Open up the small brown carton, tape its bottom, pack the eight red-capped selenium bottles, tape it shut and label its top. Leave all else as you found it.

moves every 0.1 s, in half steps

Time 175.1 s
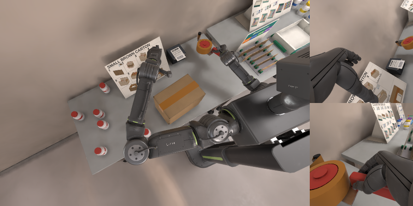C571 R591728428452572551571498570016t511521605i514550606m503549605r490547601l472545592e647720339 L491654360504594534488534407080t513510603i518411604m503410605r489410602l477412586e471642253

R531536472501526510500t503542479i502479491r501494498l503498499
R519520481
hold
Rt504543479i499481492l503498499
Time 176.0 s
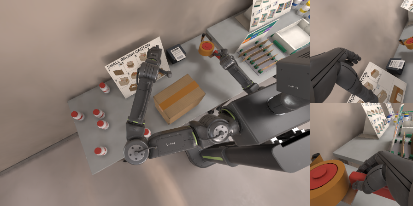C571 R595733425456570556579500561016t512521605i518550606m503549605r490547601l473545592e646722332 L491654360504594534488534407080t513510603i518411604m503410605r489410602l477412586e471642253

hold
R504496500504500502500i499481491l502498499
R504496500
hold
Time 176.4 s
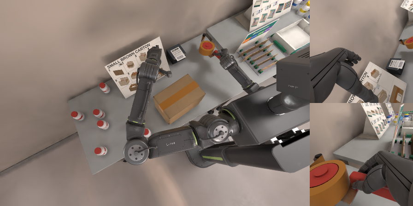C571 R595733425456570557579500561016t512522605i514551606m502549605r490547601l473544591e647722332 L491654360504594534488534407080t513510603i518411604m503410605r489410602l477412586e471642253

Ri502477489m502490495r500495498
hold
hold
Rt503542478i498481491
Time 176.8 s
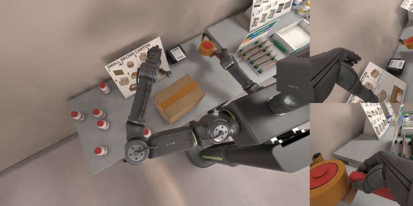C571 R595733425456569557579500561016t512521605i519550606m504549605r490547601l474545591e647722332 L491654360504594534488534407080t513510603i518411604m503410605r489410602l477412586e471642253

Ri498482492
Rt504543478i496485494l502497499
Rt506545478i492491497r501494497l503497499
Ri492490496
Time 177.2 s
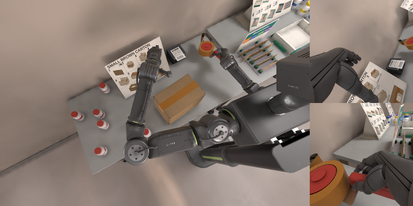C571 R595733425456569557579500561016t511520605i522549606m504548605r490547601l473545592e647722332 L491654360504594534488534407080t513510603i518411604m503410605r489410602l477412586e471642253

Ri495484493m500491496
Ri497479491r500495498l504497499
hold
Ri499477490m501489495
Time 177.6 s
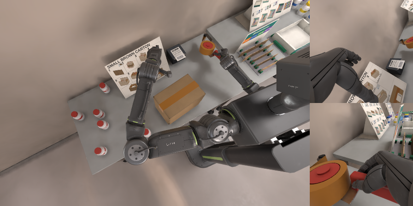C571 R595733425456569557579500561016t513523605i515552606m503550605r490547601l474544591e647722332 L491654360504594534488534407080t513510603i518411604m503410605r489410602l477412586e471642253

R504500497i502475489l501499500
R504520497503498504500
R503542499503496506500i498477490r501495498
R504560500505496507500e521500495
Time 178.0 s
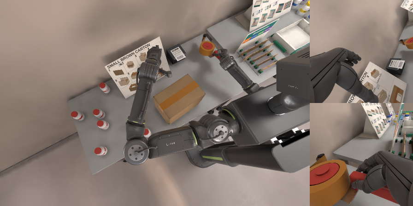C571 R595736426455569557579500562016t513522605i520552607m503549605r490547601l475544592e647722332 L491654360504594534488534407080t513510603i518411604m503410605r489410602l477412586e471642253

R504568500505494507500l499500500e523500496
R505572498505494507500t505542478i495479491e521500495
R505572498505494507500e513500493
R504566497503496506500e507500495
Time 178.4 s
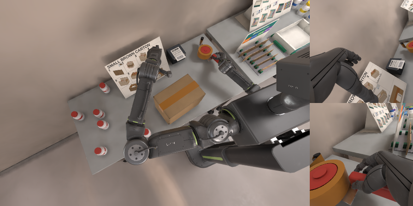C571 R595745426452566557577501564016t513521605i524550606m503549605r490547601l474545592e650722331 L491654360504594534488534407080t513510603i518411604m503410605r489410602l477412586e471642253

R504556497t506544478i492484493m501491496l501498499e507498504
R502542496497500496500e499498511
R504530497497502489500i494483492l502498499e492498514
R501516498497502489500i498479491
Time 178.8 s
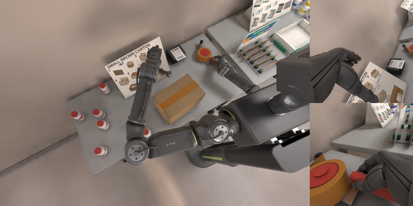C571 R595754426452567557576500565016t513521605i520550606m503549605r490547601l473545592e651722331 L491654360504594534488534407080t513510603i518411604m503410605r489410602l477412586e471642253

R503508499497502494500
hold
Rt507543478i496480491l503497499
hold
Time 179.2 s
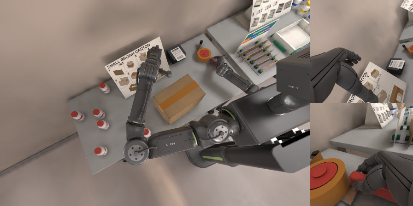C571 R595755426454569557577498564016t512521605i518550606m504549605r490548601l473546592e650722332 L491654360504594534488534407080t513510603i518411604m503410605r489410602l477412586e471642253

R503500499496500498500
hold
hold
R501498498497502501500
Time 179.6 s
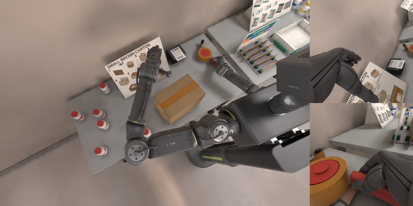C571 R595756426455570556577498564016t513522605i514550606m503549605r490547601l474544592e650722332 L491654360504594534488534407080t513510603i518411604m503410605r489410602l477412586e471642253

hold
Rt505542478i503479491l500498499
hold
hold
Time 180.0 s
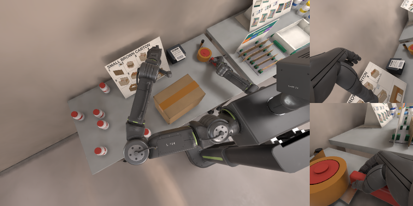C571 R595756426455570556577499564016t513522605i515550606m503549605r490547601l474544591e649722332 L491654360504594534488534407080t513510603i518411604m503410605r489410602l477412586e471642253

R503498499500500500500t502524493i502489496m500495498r500497499l500499500
Rt501500500i499500500m500499500r500499500l501500500
Rt500499500i499501500m500501500r500501500l501501500
Rt501500499i498502500m500502500r500502500l500502500
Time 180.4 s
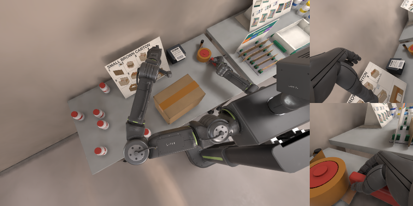C571 R595756426455570556577498564020t513518606i514551606m503549605r490547601l474544591e649722332 L491654360504594534488534407080t513510603i518411604m503410605r489410602l477412586e471642253

Rt501500499i499503500m500503500r500503500l500503500
Rt501499500i499503500m500503500r500503500l500503500
Rt500496500i501508500m500508500r500509500l502508500
Rt499493499i501512499m500512500r500510500l501518500
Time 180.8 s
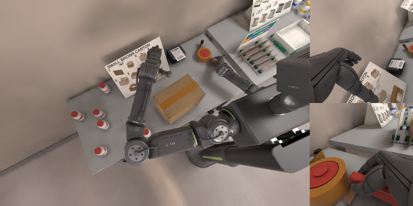C571 R595756426455570556577499564028t513516605i514557606m503556605r490554601l475551592e649722332 L491654359504594534488534407080t513510603i518411604m503410605r489410602l477412586e471642253

Rt499493499i502513499r500513501l501519501
Rt499496500i503508500m500509500r500511501l501513500
Rt500499500l502507500
Ri502501500
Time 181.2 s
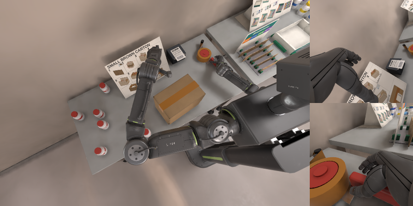C571 R595756426455570556577499564044t513511605i517567606m503567605r489567602l477569592e649722332 L491654359504594534488534407080t513510603i518411604m503410605r489410602l477412586e471642253

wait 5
R503500499
R503502499
hold
hold
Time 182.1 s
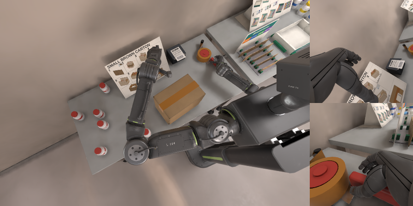C571 R595756426455570556577499564044t513511604i518567605m503567605r489567602l477569592e649722332 L491654360504594534488534407080t513510603i518411604m503410605r489410602l477412586e471642253

hold
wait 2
R503466499t500498500i500502500m500502500r500503500l500502500
R501432498m500503500l500503500
R504404493500502500500t500493500i500508500m500508500r500508500l500505500
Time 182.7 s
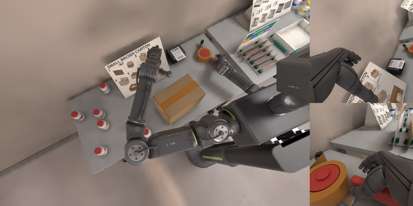C571 R595751426455570556577499564047t513509604i518569605m503569605r489570602l477572592e650722332 L491654360504594534488534407080t513510603i518411604m503410605r489410602l477412586e471642253

R504396489498504499500t500490500i500511500m500511500r500511500l500507498e504496509
R507394483496506500500t500491500i500509500e500496513
R507400483494506499500l500506498e486500508
R506426485l500502500e483502502
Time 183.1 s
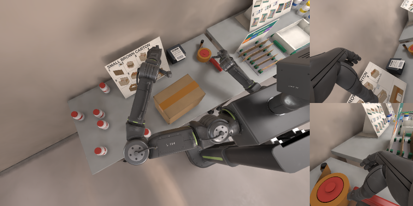C571 R596735424457571555579500562067t513500605i518579605m503579605r489580602l477580590e650721333 L491654359504594534488534407080t513510603i518411604m503410605r489410602l477412586e471642253

Rl500501500
Rl500501500
hold
hold
hold
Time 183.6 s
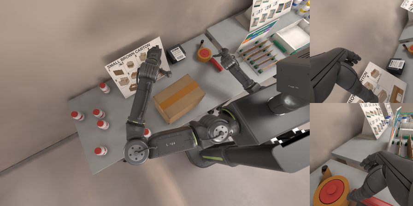C571 R596732423457572555579500561067t513499604i518579605m503579605r489580602l477580590e648722333 L491654359504594534488534407080t513510603i518411604m503410605r489410602l477412586e471642253

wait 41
R495466504507490515500t500505500i500495500m500495500r500496500l500495502 L512496500495488477500t500490501i500509501m500506500r500505500l500503502
R489436508514480528500 L522496501486478454500
R486408508519470540500t500505500i500495500m500495500r500496500l500495501 L530498503482468433500i500508501m500506500r500505500l500504502
R485398506519464545500t500505500i500495500m500495500r500496500l500495500e551490512 L535502503479464425500t500494500i500506500m500506500r500505500l500504502
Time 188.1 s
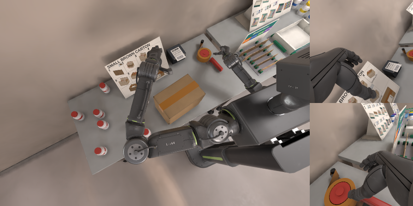C571 R594724424446564555574505567058t513504604i518574605m503575605r489576602l477575592e651721333 L494654360518594530502530405070t513501604i517420605m503416605r489415602l477416588e470642254

R486392497516460545500t500505500i500495500m500495500r500496500l500496500e560484519 L535508503480462421500t500493500i500506500m500505500r500505500
R487390491512456545500t500505500i500495500m500495500r500496500l499495500 L535514503480462421500t500493500i500505500m500505500r500505500
R488392480507452542500t500504500i500495500m500495500r500496500l499494500 L535522503480462421500t500493500i500506500m500505500r500505500l500502501
R493394471500450538500t500504500i500495500m500495500r500495500l500495500 L534528500480462421500t500493500i500506500m500505500r500505500
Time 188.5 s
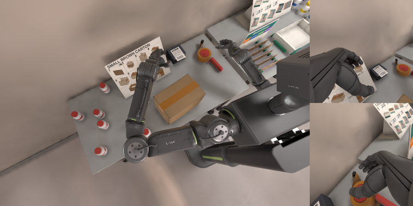C571 R591708423423545545556515582047t513509605i518568605m503569605r489571602l477568592e660719336 L500656360550582526530512405056t513493604i517426605m503422605r489421602l477419589e470642255

R497398460492448536500t500504500i500495500m500495500r500495500l500495500 L535536499480462421500t500494500i500505500m500505500r500505500l500502501
R500400450486448534500t500504500i500495500m500495500r500495500l500494500e581452544 L537542500480462421500t500495500i500505500m500505500r500505500l500503501
R504408438477448530500t500504500i500495500m500495500r500495500 L537548500480462421500i500505500m500505500r500505500l500504502
R507414429469448528500t500504500i500495500m500495500r500495500l500495500 L538556500480462421500t500497500i500505500m500505500r500505500
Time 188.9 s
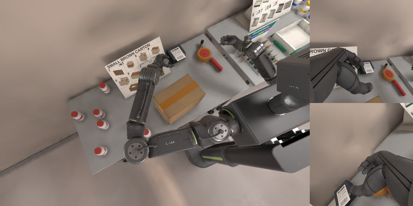C571 R589692416407531520529527592036t513514605i518562605m503562605r490565602l477561592e671713342 L506661360575559531548485414043t513487604i517433605m503429605r489427602l477422591e471644253

R512424420462448525500t500504500i500495500m500495500r500495500l500495500 L538564498478462420500t500497500i500505500m500505500r500505500l500507501
R514434412456450522500t500504500i500495500m500495500r500494500l500495500 L539570496478462420500t500497500i500505500m500505500r500505500l500507501
R517444407450454521500t500505500i500495500m500494500r500494500l500495500e557452520 L539576496477462421500t500497500i500505500m500505500r500505500
R518452405447460517500t500505500i500495500m500494500r500494500l500495500e562446516 L539576496479464425500t500497500i500505500m500505500r500505500l500504500
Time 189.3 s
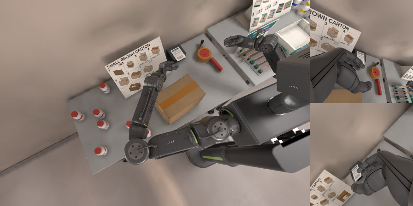C571 R591682403402520490501549587025t513518605i517556605m503556606r490558602l477555592e681705346 L512670361586529542551453428034t513484604i517439605m503435605r489433602l477430592e471647251

R514466428459470512500t500505500i500495500m500494500r500494500l500495500e552454510 L529558497485474444500t500497500i500504500m500505500r500505500l500504500
R511480456474482506500t500505500i500494500m500494500r500494500l500495500 L520534497t500497500i500505500m500505500r500505500l500504500
R506492481t500505500i500494500m500494500r500494500l500495500 Lt500497500i500505500m500505500r500505500l500504500
Rt500505500i500494500m500494500r500494500l500495500 Lt500497500i500505500m500505500r500505500l500504500
